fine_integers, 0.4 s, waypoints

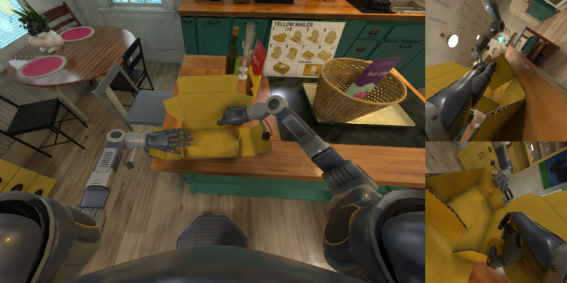R 548 -72 77, 40 23 -89, -13 97 19, 29, tips 16 16 107, 16 77 108, 6 44 74, -10 40 66, -21 39 60. L 467 164 25, 33 -57 -75, 18 82 -55, 30, tips 56 -104 74, 26 -145 95, 4 -152 104, -18 -145 97, -40 -123 85. Base. Head 0 57. Camera 99 0 627, 54 0 -84, 0 -100 0
54844,-7211,7669,-1211,26952,2999,2897,1623,1642,10670,1631,7726,10766,601,4352,7388,-963,4005,6588,-2113,3884,5963,46662,16363,2514,959,26263,-8440,2953,5574,-10382,7419,2614,-14501,9498,413,-15168,10446,-1760,-14509,9733,-3997,-12283,8502,0,0,0,-43,9973

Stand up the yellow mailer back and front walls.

54984,-7186,6881,-1229,26996,3212,3040,1831,1486,10684,1629,7730,10761,603,4341,7324,-968,3997,6585,-2094,3885,5969,49108,16341,497,739,26569,-8448,2646,5534,-10419,7390,2667,-14239,9748,414,-15325,10218,-1753,-14437,9705,-3995,-12295,8488,-13,-3,-1,-30,9949
